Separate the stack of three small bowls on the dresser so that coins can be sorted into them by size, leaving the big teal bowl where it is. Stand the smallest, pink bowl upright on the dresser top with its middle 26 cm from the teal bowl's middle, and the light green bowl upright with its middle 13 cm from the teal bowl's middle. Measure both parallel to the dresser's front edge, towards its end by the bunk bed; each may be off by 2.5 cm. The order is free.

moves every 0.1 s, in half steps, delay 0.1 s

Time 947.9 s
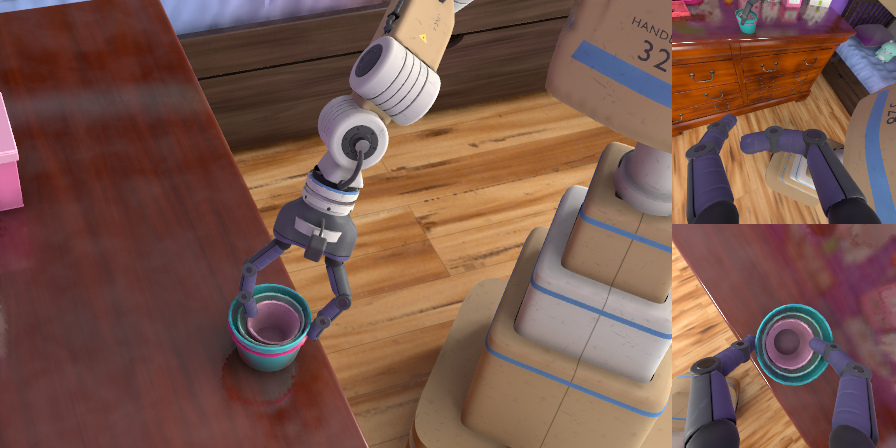C547 R514741437476588459404483521060t500462646i500538646e553674517 L653699470421560513499478597020t500471605i500435647e751686452

hold
Lt500500498
Lt500501498
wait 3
Lt500499501
Lt500499502
hold
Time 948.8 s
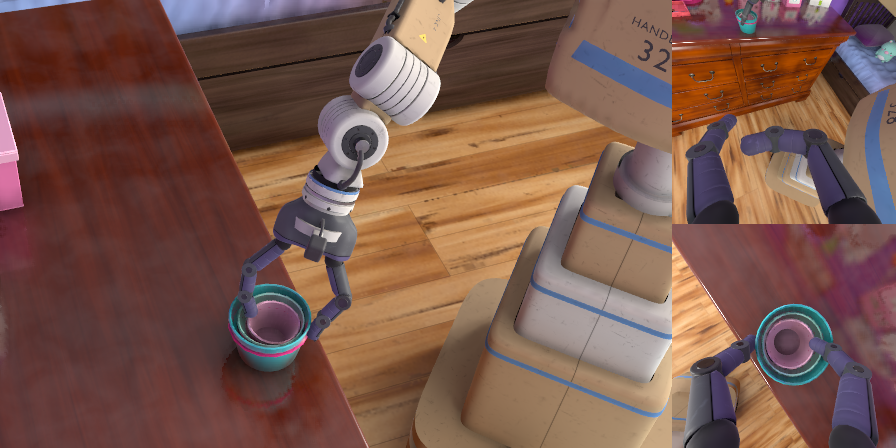C547 R514741437476588459404483521060t500462646i500538646e553674517 L653699470421560513499478597020t500472604i500435647e751686452

hold
Lt500501498
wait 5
Lt500499501
Lt500499502
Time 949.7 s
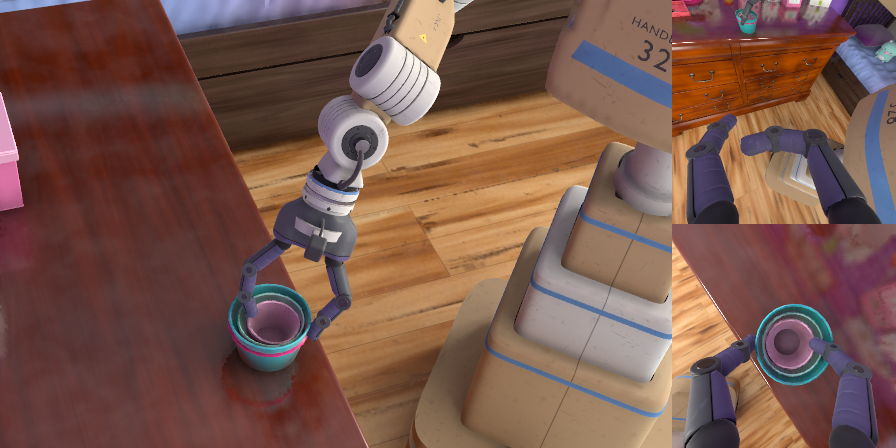C547 R514741437476588459404483521060t500462646i500538646e553674517 L653699470421560513499478597020t500472603i500435647e751686452

hold
hold
Lt500500498
Lt500501498
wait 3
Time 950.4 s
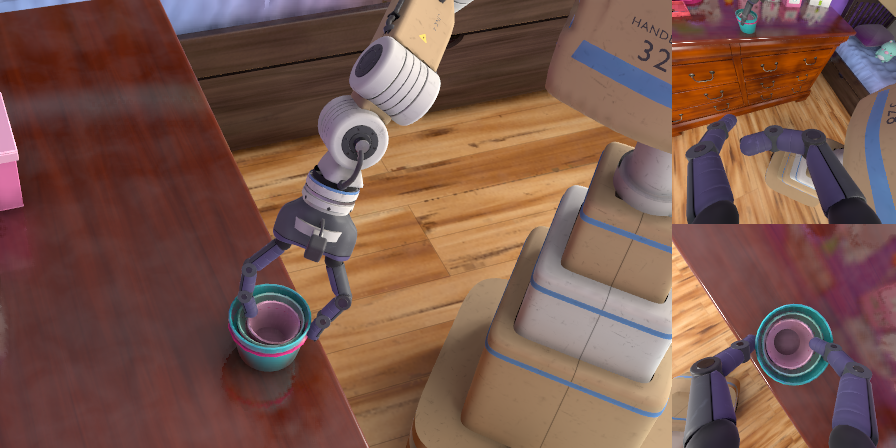C547 R514741437476588459404483521060t500462646i500538646e553674517 L653699470421560513499478597020t500471604i500435647e751686452

Lt500499501
hold
Lt500499502
hold
Lt500500501
Lt500501498
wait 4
Lt500500501
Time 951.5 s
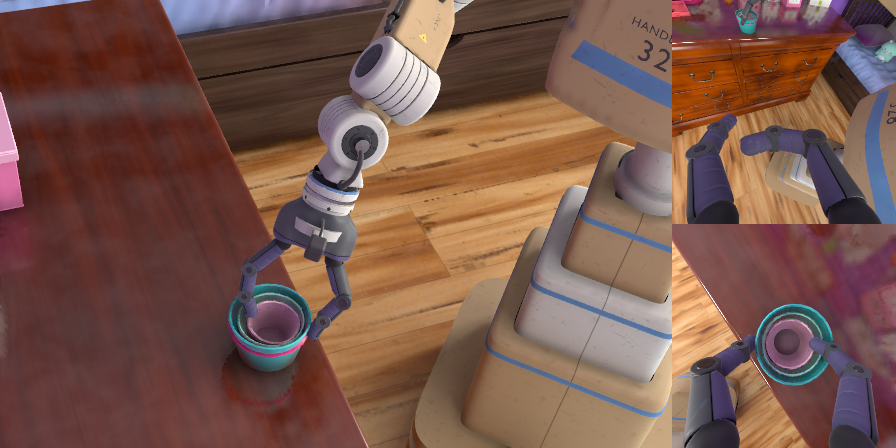C547 R514741437476588459404483521060t500462646i500538646e553674517 L653699470421560513499478597020t500472603i500435647e751686452

hold
Lt500499502
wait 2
Lt500500498
hold
Lt500501498
hold
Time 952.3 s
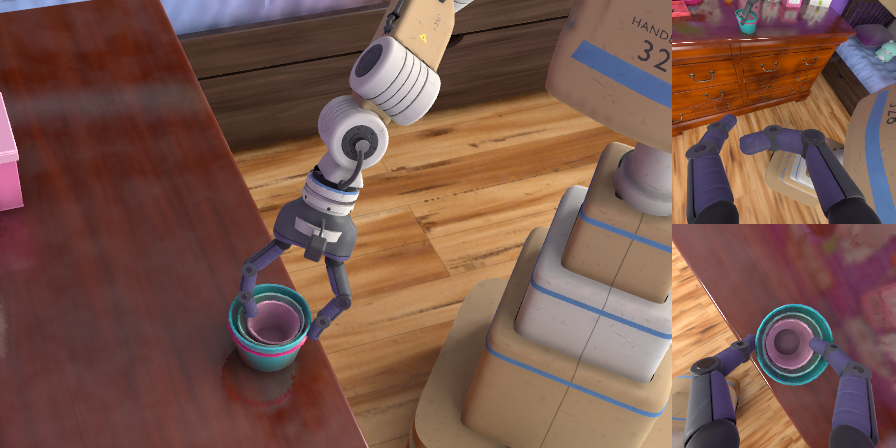C547 R514741437476588459404483521060t500462646i500538646e553674517 L653699470421560513499478597020t500472603i500435647e751686452

hold
Lt500500501
Lt500500502
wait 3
Lt500499501
Lt500500498
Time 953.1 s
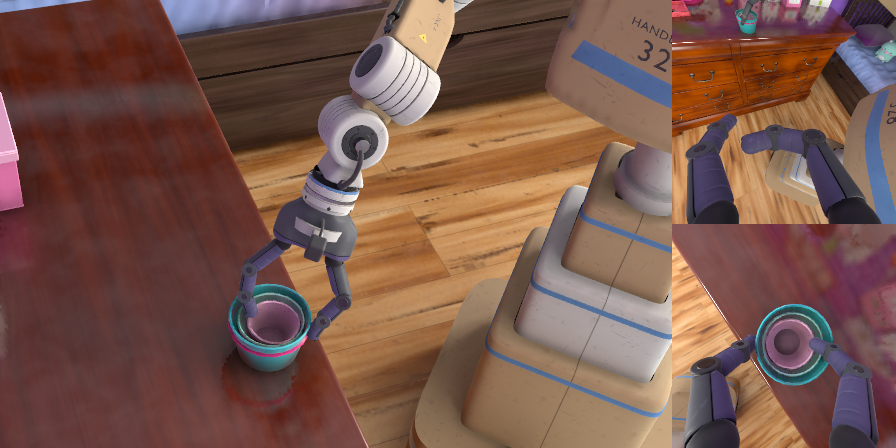C547 R514741437476588459404483521060t500462646i500538646e553674517 L653699470421560513499478597020t500471604i500435647e751686452

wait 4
Lt500500501
hold
Lt500500502
hold
hold
hold
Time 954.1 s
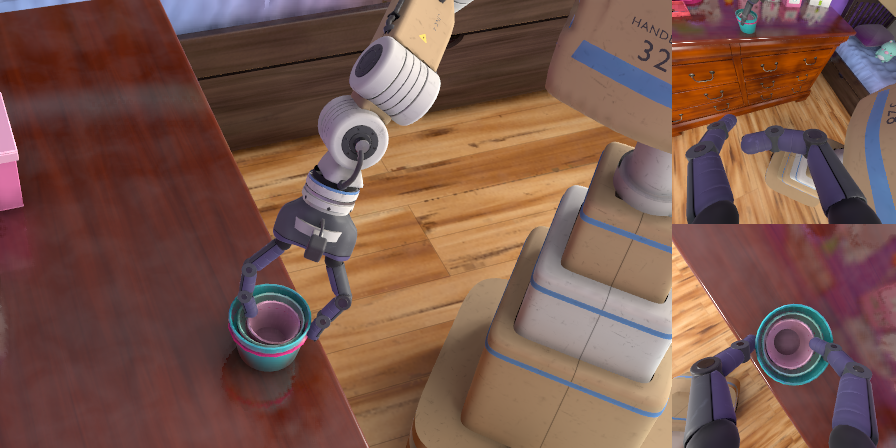C547 R514741437476588459404483521060t500462646i500538646e553674517 L653699470421560513499478597020t500472605i500435647e751686452

Lt500500498
hold
Lt500500498
hold
Lt500500501
hold
Lt500500502
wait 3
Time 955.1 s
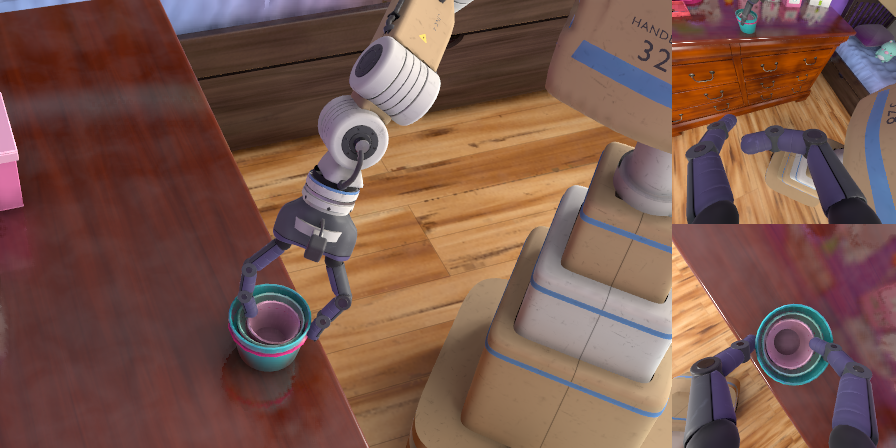C547 R514741437476588459404483521060t500462646i500538646e553674517 L653699470421560513499478597020t500472605i500435647e751686452

Lt500500498
hold
hold
hold
hold
Lt500500501
Lt500500502
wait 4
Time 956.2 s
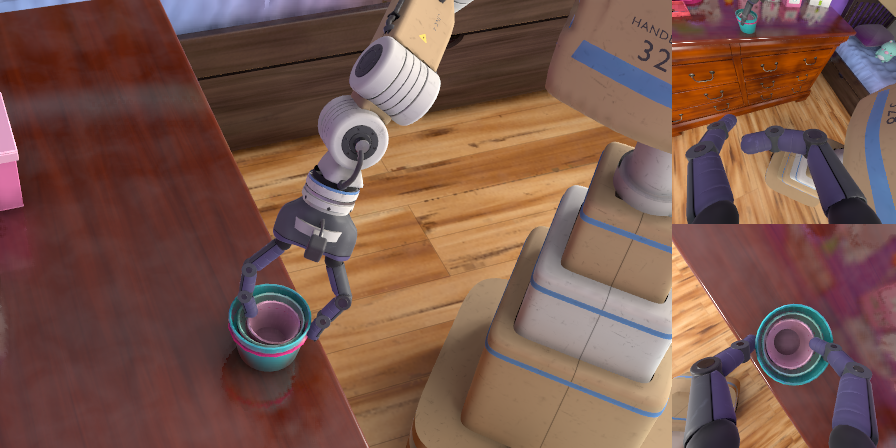C547 R514741437476588459404483521060t500462646i500538646e553674517 L653699470421560513499478597020t500472605i500435647e751686452

Lt500500498
hold
Lt500500498
hold
hold
Lt500500501
Lt500500502
Lt500500502
Lt500500502
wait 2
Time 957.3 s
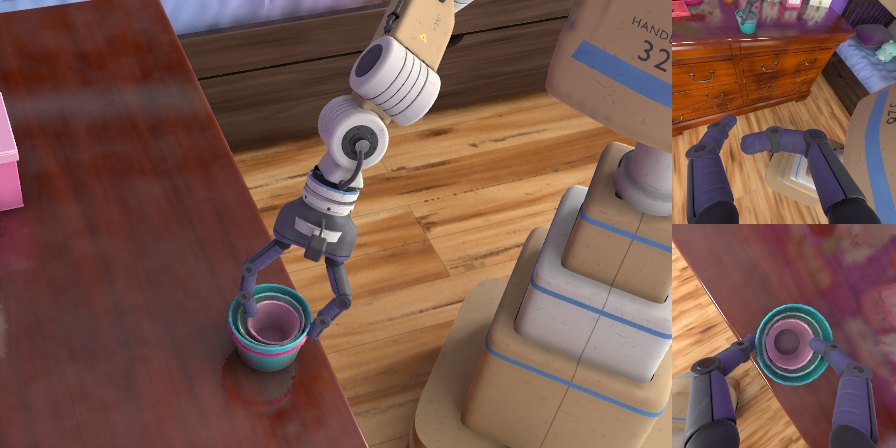C547 R514741437476588459404483521060t500462646i500538646e553674517 L653699470421560513499478597020t500472605i500435647e751686452

Lt500500498
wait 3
Lt500500501
hold
Lt500500502
hold
hold
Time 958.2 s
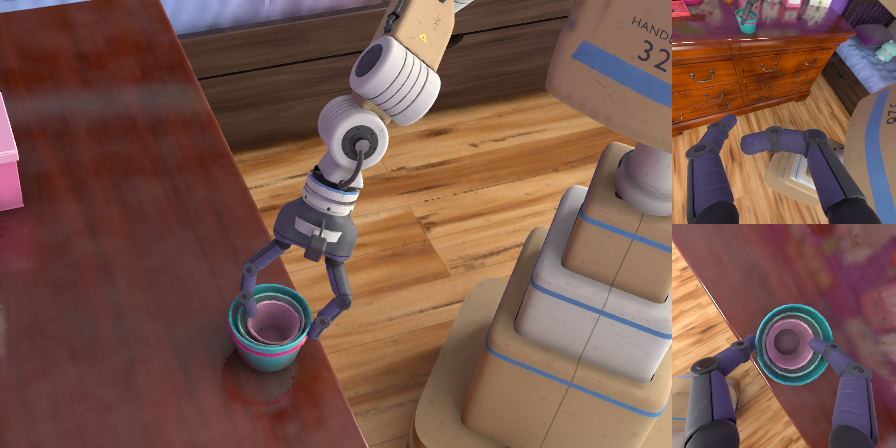C547 R514741437476588459404483521060t500462646i500538646e553674517 L653699470421560513499478597020t500472605i500435647e751686452

Lt500500498
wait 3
Lt500500501
hold
Lt500500502
hold
hold
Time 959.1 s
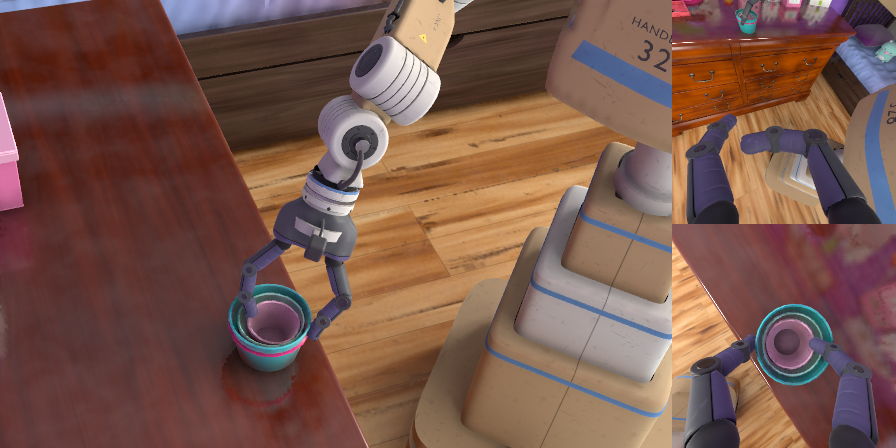C547 R514741437476588459404483521060t500462646i500538646e553674517 L653699470421560513499478597020t500471605i500435647e751686452

hold
Lt500500498
Lt500500497
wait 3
Lt500500501
Lt500500502
Lt500500502
Lt500500502
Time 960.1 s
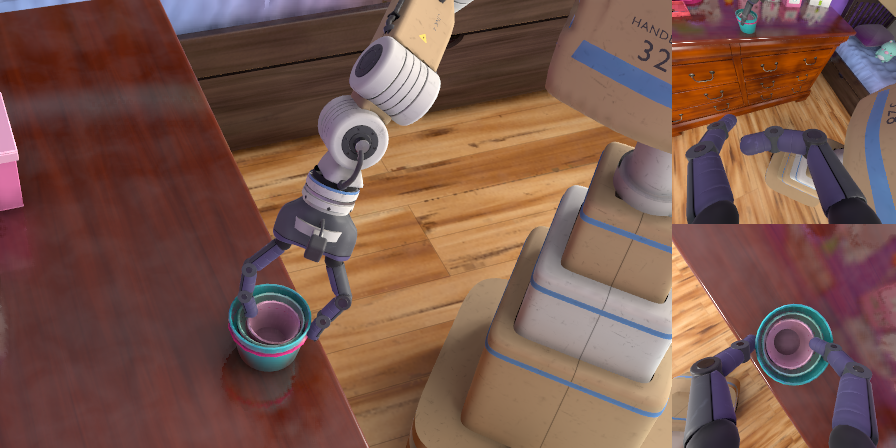C547 R514741437476588459404483521060t500462646i500538646e553674517 L653699470421560513499478597020t500471604i500435647e751686452

hold
hold
Lt500500498
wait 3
Lt500500501
hold
Lt500500502
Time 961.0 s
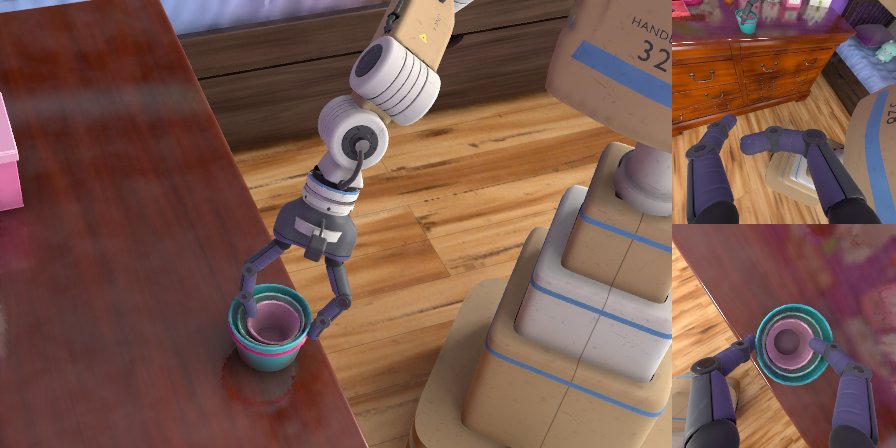C547 R514741437476588459404483521060t500462646i500538646e553674517 L653699470421560513499478597020t500471604i500435647e751686452

Lt500500501
hold
Lt500500498
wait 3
Lt500500501
hold
Lt500500502
hold
hold
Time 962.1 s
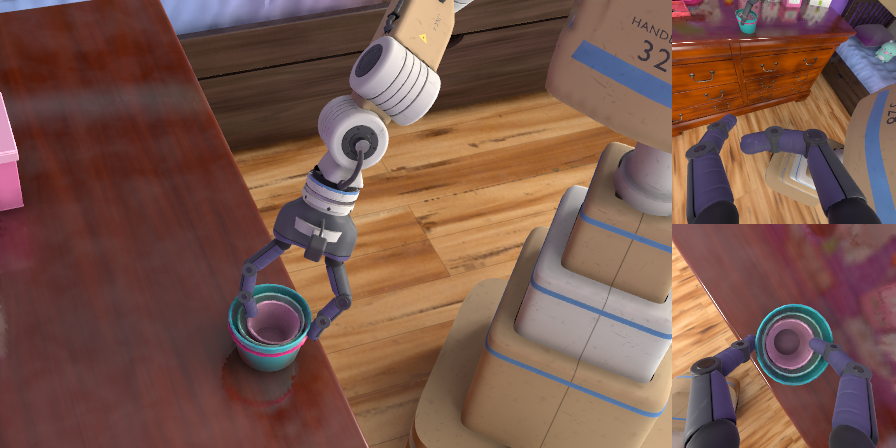C547 R514741437476588459404483521060t500462646i500538646e553674517 L653699470421560513499478597020t500471605i500435647e751686452

hold
Lt500500498
Lt500500497
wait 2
Lt500500501
hold
Lt500500502
Lt500500502
hold
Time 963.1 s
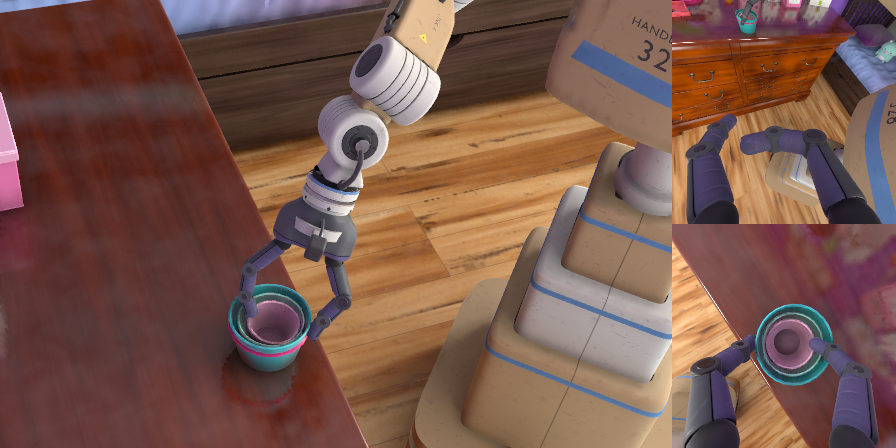C547 R514741437476588459404483521060t500462646i500538646e553674517 L653699470421560513499478597020t500471605i500435647e751686452

hold
hold
Lt500500498
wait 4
Lt500500501
Lt500500502
hold
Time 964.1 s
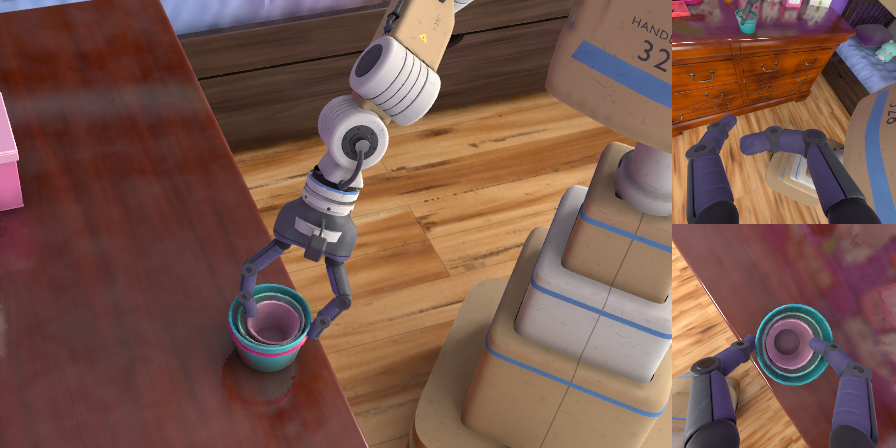C547 R514741437476588459404483521060t500462646i500538646e553674517 L653699470421560513499478597020t500471605i500435647e751686452

hold
hold
Lt500500498
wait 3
Lt500500501
hold
Lt500500502
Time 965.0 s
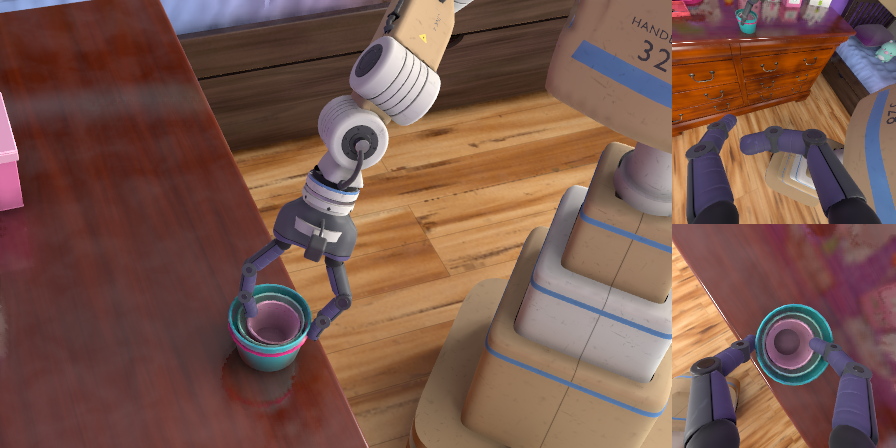C547 R514741437476588459404483521060t500462646i500538646e553674517 L653699470421560513499478597020t500471604i500435647e751686452

Lt500500501
hold
Lt500500498
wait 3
Lt500500501
R503496505499500503500
Lt500500502
